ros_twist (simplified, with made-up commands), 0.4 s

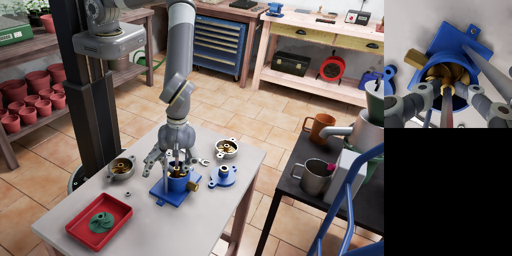R 590 -358 83, 1 0 -100, -92 -39 -1, 13, tips 0 -20 175, 30 95 176, 0 16 177, -30 103 174. Camera 889 -949 713, -32 75 -58, 90 42 5

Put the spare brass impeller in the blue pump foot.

twist: {linear: {x: 0.000, y: -0.001, z: 0.021}, angular: {x: 0.00, y: 0.00, z: 0.00}}
gripper: {position: 0.014}
thumb: {thumb_x: 0.000, thumb_y: -0.048, thumb_z: 0.019}
index: {index_x: 0.000, index_y: 0.000, index_z: 0.000}
middle: {middle_x: 0.000, middle_y: 0.073, middle_z: 0.032}
ring: {ring_x: 0.000, ring_y: -0.012, ring_z: 0.007}
